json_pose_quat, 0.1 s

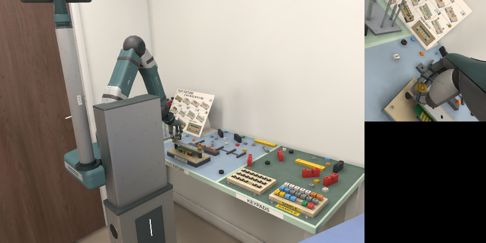R 175 -436 956, 4 -2 -100, 18 -98 2, 20, tips 15 27 125, 25 61 126, 7 63 125. Base. Camera -987 507 1518, 72 -62 -30, -66 -74 -6
{"arm": {"position": [0.175, -0.436, 0.956], "rotation": [0.011, 0.996, 0.090, 0.017], "gripper": 0.020, "thumb": [0.015, 0.027, 0.125], "index": [0.025, 0.061, 0.126], "middle": [0.007, 0.063, 0.125]}, "base": [0.000, 0.000, 0.000]}

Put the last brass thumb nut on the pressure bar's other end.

{"arm": {"rotation": [0.010, 0.996, 0.090, 0.018], "gripper": 0.028, "thumb": [0.015, 0.022, 0.125], "index": [0.025, 0.066, 0.126], "middle": [0.007, 0.068, 0.125]}}
